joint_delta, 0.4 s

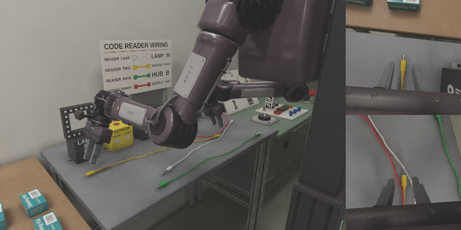R joints 9 23 -43 100 18 -111 119, 397 -187 72, -5 -41 -91, -99 13 0, 34. L joints 10 23 -9 84 5 -93 92, 496 405 67, -1 41 -91, 100 3 0, 34. Torso joints 863. Base. Camera -233 684 476, 70 -64 -32, -68 -74 0

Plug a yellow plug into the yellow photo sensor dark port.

R500500500501500500500500 L514486474418517561519500 B500500500
